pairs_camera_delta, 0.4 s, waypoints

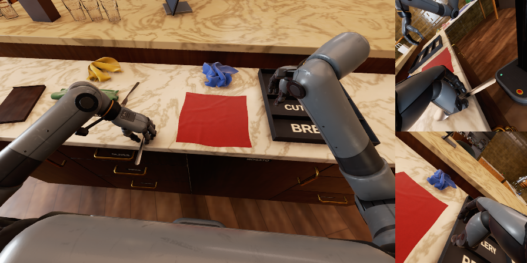R 259 -119 526, 0 57 82, 8 -82 57, 41, tips 17 18 124, 26 75 124, 6 75 124, -15 75 121. L -199 30 572, -1 56 83, -100 -3 1, 15, tips 17 -30 123, 25 -59 125, 6 -64 124, -14 -60 120. Base. Head 5 56. Camera 510, 0 -56 -83

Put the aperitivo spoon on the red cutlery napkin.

R: position x=+0 y=+0 z=+0 grip=-1 index index_x=+0 index_y=+0 index_z=+0 ring ring_x=+0 ring_y=+0 ring_z=+0 | L: position x=-1 y=+1 z=+0 rotation rx=+0.0 ry=-0.3 rz=-0.3 grip=+22 thumb thumb_x=+0 thumb_y=+10 thumb_z=+0 index index_x=+1 index_y=-15 index_z=+0 middle middle_x=+0 middle_y=-10 middle_z=+1 ring ring_x=-1 ring_y=-13 ring_z=+1 | base forward=-1 left=+0 turn_left=+0.0
